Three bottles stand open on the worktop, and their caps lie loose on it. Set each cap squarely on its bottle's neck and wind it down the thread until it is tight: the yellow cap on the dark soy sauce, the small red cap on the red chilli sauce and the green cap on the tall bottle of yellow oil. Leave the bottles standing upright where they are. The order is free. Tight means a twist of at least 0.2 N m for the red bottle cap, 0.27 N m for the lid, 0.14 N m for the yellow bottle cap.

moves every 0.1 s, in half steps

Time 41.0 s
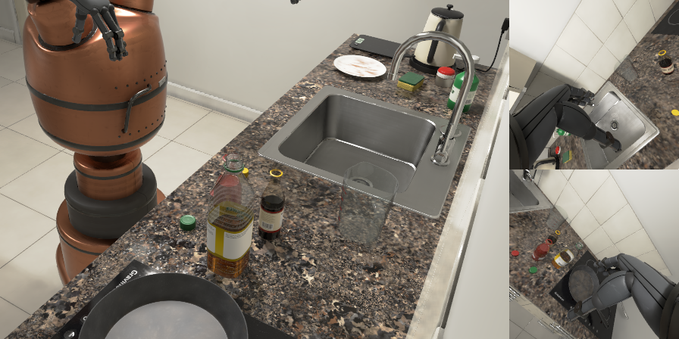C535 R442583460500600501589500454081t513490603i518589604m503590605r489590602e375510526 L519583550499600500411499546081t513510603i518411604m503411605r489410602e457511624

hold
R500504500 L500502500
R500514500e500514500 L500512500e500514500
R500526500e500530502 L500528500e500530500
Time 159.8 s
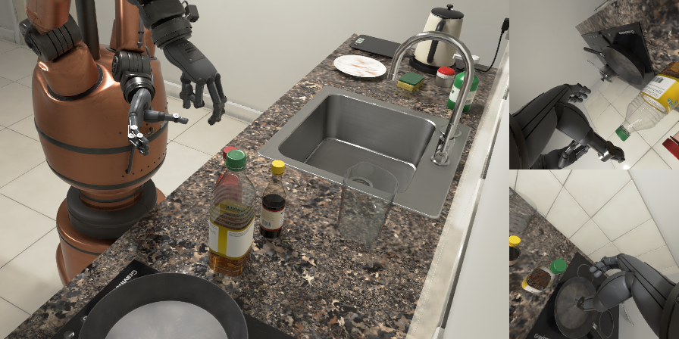C535 R487601441500600500577500437052t513507605i520571606m505572606r491534555e409564506 L468632468585518451551490585081t513520598i518401598m503401600r489400597e432571571

done
